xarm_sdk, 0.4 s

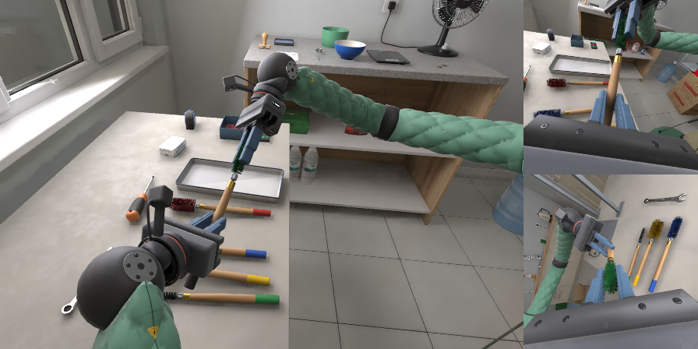R 799 -151 268, 16 82 -56, 59 -53 -61, 20. L 821 -35 200, -17 -91 -38, -98 19 0, 17. Camera 680 308 577, 14 -79 -59, -98 -20 4
right.set_servo_cartesian([798.8, -150.9, 267.7, -132.5, -34.5, 16.4])
right.set_gripper_position(154)
left.set_servo_cartesian([821.3, -35.4, 199.6, 179.7, -67.9, -100.4])
left.set_gripper_position(129)

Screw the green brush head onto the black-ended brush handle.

right.set_servo_cartesian([798.8, -151.3, 267.5, -123.6, -1.8, -9.9])
right.set_gripper_position(108)
left.set_servo_cartesian([821.0, -35.9, 199.9, 179.8, -68.0, -100.6])
left.set_gripper_position(3)
